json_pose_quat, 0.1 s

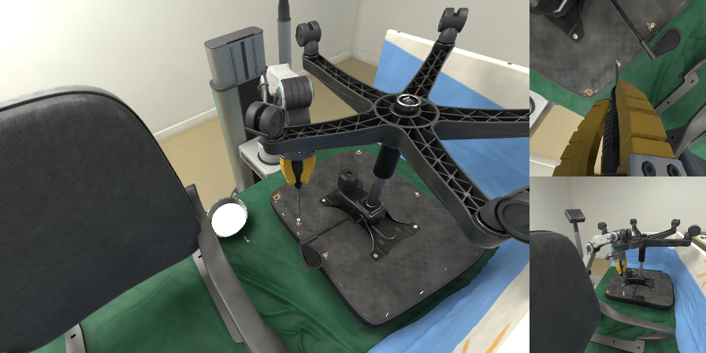R 471 -190 1014, 10 -5 -99, 83 -55 11, 16. Camera 837 -494 1549, -59 33 -74, 56 82 -9
{"arm": {"position": [0.471, -0.190, 1.014], "rotation": [0.046, 0.880, 0.472, 0.034], "gripper": 0.016}}

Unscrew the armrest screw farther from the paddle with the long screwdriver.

{"arm": {"rotation": [0.034, 0.966, 0.252, 0.043], "gripper": 0.004}}
